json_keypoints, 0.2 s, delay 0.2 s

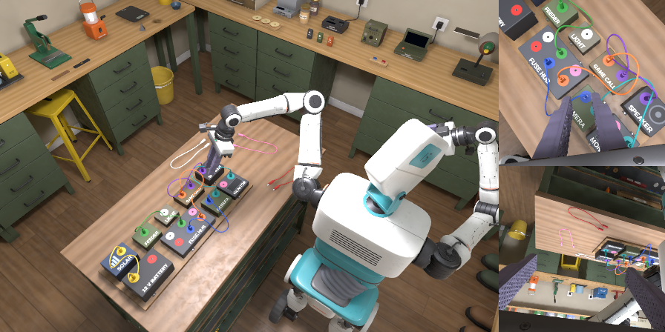R 381 20 381, -15 78 -61, -98 -19 0, 128. L -70 602 275, -33 19 -93, 51 86 -1, 28. Base. Camera -679 -2 1325, 52 36 -77, 58 -82 1
{"right": {"points": [398.8, -72.9, 454.8, 453.6, 34.3, 381.4, 308.3, 6.1, 381.1]}, "left": {"points": [-30.7, 579.3, 386.2, -57.8, 622.1, 274.8, -82.1, 580.9, 275.1]}, "base": [0.0, 0.0, 0.000]}

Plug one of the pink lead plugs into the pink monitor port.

{"right": {"points": [399.4, -72.4, 454.5, 454.2, 34.7, 381.0, 308.9, 6.7, 380.7]}, "left": {"points": [17.9, 618.4, 397.5, 25.8, 646.3, 278.7, -13.0, 618.4, 279.2]}}
